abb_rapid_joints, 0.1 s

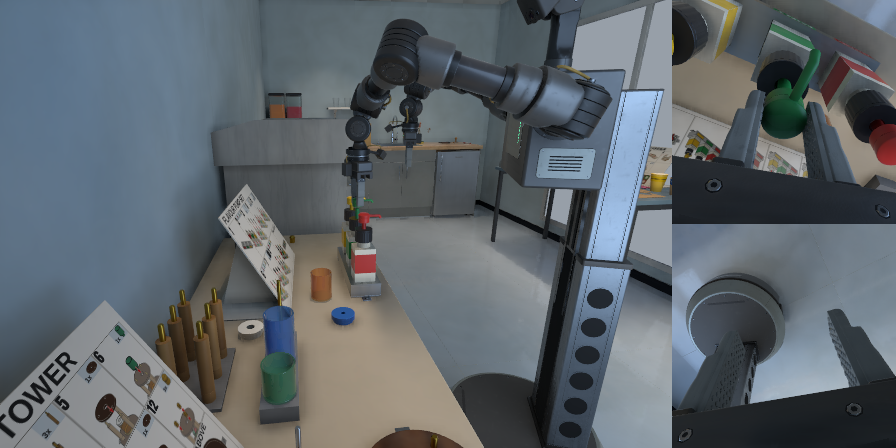R joints 124 44 -121 122 -72 17 156, 451 -311 300, 0 0 -100, 14 -99 0, 64. L joints 111 12 -121 91 -64 20 -158, 558 131 240, 0 0 -100, -56 83 0, 30. Torso joints 805. Base. Camera 331 1155 486, 26 -92 -29, -96 -27 -1
T_ROB_R: MoveAbsJ [124.1,43.9,-120.6,122.0,-72.5,17.0,156.0], vmax, fine, tool0;
T_ROB_R: g_MoveTo 64.2;
T_ROB_L: MoveAbsJ [110.8,12.3,-120.8,91.3,-63.5,19.6,-157.9], vmax, fine, tool0;
T_ROB_L: g_MoveTo 29.9;
Set_torso [804.7];
Set_base [0.0,0.0,0.0];

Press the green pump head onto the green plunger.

T_ROB_L: MoveAbsJ [109.8,12.4,-121.1,91.2,-63.0,18.8,-157.9], vmax, fine, tool0;
T_ROB_L: g_MoveTo 21.0;
